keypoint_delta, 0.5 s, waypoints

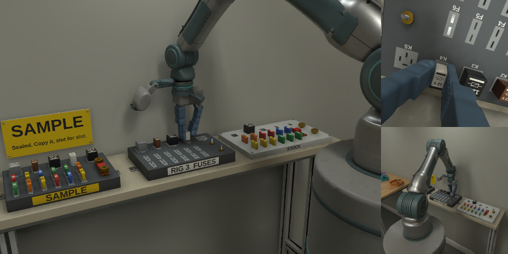R -27 453 1196, 1 100 0, -90 1 -43, 14. Base. Camera 489, -1 34 94, 100 2 0

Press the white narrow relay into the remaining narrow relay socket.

R501515499486501495511501507 B500500500
